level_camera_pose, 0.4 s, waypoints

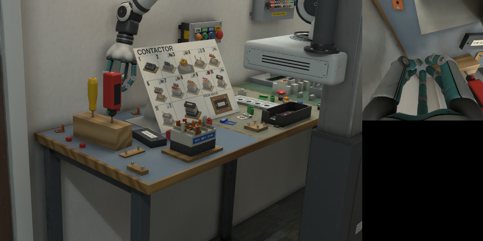R -206 420 1676, -15 97 -21, -32 -25 -91, 16, tips 0 -16 147, 21 -7 147, 9 13 147, -9 13 147, -21 -7 147. Base. Camera 548, 1 30 95, 100 -4 0
R448605669485597479468475409016t500500500i500500500m500500500r500500500l500500500 B500500500

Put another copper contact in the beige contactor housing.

R465617691481597483433474430015m500499499r500500501l501500500
